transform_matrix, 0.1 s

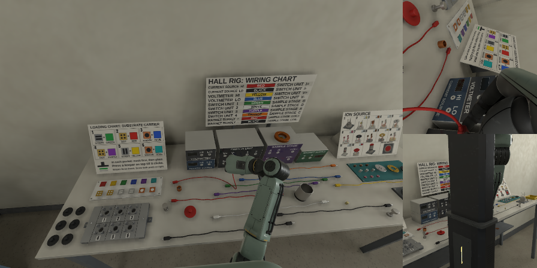R 227 571 173, 11 64 -76, -98 20 3, 0, tips 18 44 149, 22 70 151, 8 54 76, -13 51 68. Base. Head 86 42. Camera 36 83 841, 5 74 -67, 100 -7 0
matrix: -0.174 -0.979 0.110 0.227 -0.742 0.204 0.639 0.571 -0.647 0.030 -0.761 0.173; gripper: 0.000; thumb: 0.018 0.044 0.149; index: 0.022 0.070 0.151; middle: 0.008 0.054 0.076; ring: -0.013 0.051 0.068
base: 0.000 0.000 0.000
head: 1.500 0.732

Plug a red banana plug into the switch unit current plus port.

matrix: -0.075 -0.997 0.013 0.217 -0.765 0.066 0.641 0.590 -0.640 0.038 -0.767 0.134; thumb: 0.022 0.062 0.142; index: 0.025 0.050 0.144; middle: 0.008 0.053 0.076
